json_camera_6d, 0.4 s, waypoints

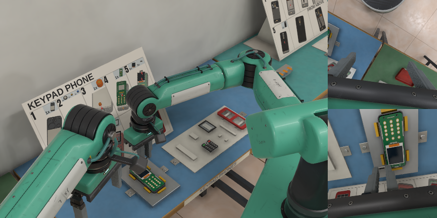R -57 139 1286, 1 76 64, -73 44 -52, 15. L -130 193 890, 0 77 64, -46 57 -68, 110. Camera 987, 0 -77 -64
{"right": {"position": [-0.057, 0.139, 1.286], "rotation": [0.680, 0.468, -0.564, -0.733, 0.442, -0.517], "gripper": 0.015}, "left": {"position": [-0.130, 0.193, 0.890], "rotation": [0.886, 0.297, -0.356, -0.464, 0.567, -0.681], "gripper": 0.110}}

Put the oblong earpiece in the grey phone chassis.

{"right": {"position": [-0.087, 0.156, 1.282], "rotation": [0.680, 0.471, -0.562, -0.733, 0.438, -0.520], "gripper": 0.013}, "left": {"position": [-0.130, 0.193, 0.890], "rotation": [0.886, 0.298, -0.356, -0.464, 0.568, -0.679], "gripper": 0.110}}
